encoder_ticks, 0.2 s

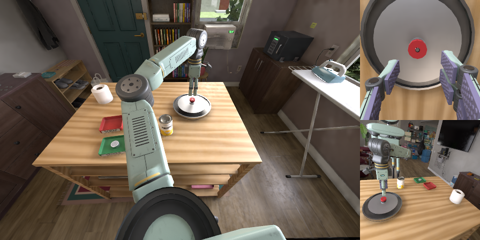R joints -15 104 83 65 80 103 48, 813 -199 134, -1 0 -100, -99 17 1, 55. Torso joints 560. Base. Camera 235 -15 520, 67 -13 -73, -19 -98 0
1878,3228,2988,2788,2960,3215,2590,55,560,0,0,2048

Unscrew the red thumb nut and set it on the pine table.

1876,3228,2986,2792,2961,3212,2592,55,560,0,0,2048
